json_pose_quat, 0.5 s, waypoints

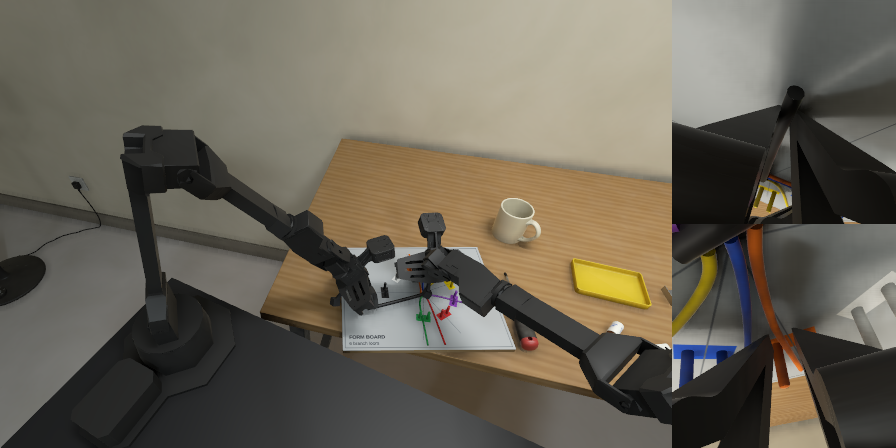R 449 103 828, 49 35 -80, -53 84 4, 12. L 319 161 828, 24 -50 -83, 75 64 -16, 7. Camera -133 36 1511, 65 31 -69, 44 -90 0
{"right": {"position": [0.449, 0.103, 0.828], "rotation": [0.298, -0.258, 0.913, 0.105], "gripper": 0.012}, "left": {"position": [0.319, 0.161, 0.828], "rotation": [0.219, 0.383, 0.877, -0.189], "gripper": 0.007}}

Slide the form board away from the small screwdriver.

{"right": {"position": [0.434, 0.089, 0.858], "rotation": [0.288, -0.284, 0.909, 0.102], "gripper": 0.044}, "left": {"position": [0.319, 0.162, 0.828], "rotation": [0.219, 0.382, 0.878, -0.189], "gripper": 0.000}}
